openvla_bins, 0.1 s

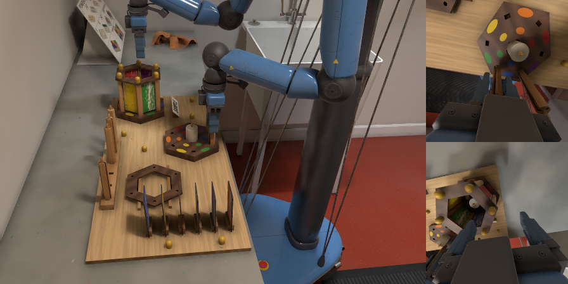R -255 -330 1331, -4 82 58, -13 -58 81, 94. L -2 -52 1149, -5 81 58, -13 -58 80, 32. Base. Camera 726, 4 -82 -58

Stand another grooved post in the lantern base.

128 128 128 128 128 128 255 129 116 120 128 128 128 86 128 128 128
